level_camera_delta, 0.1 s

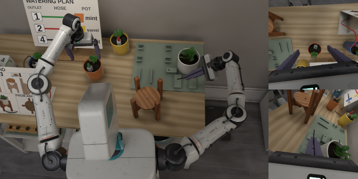R 191 1255 768, -70 71 7, -17 -27 95, 4. L -337 1102 818, 0 100 0, -100 0 1, 128. Base. Camera 1354, -7 87 49, 100 8 0

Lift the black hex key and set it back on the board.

R500512500493507500496 L500500500
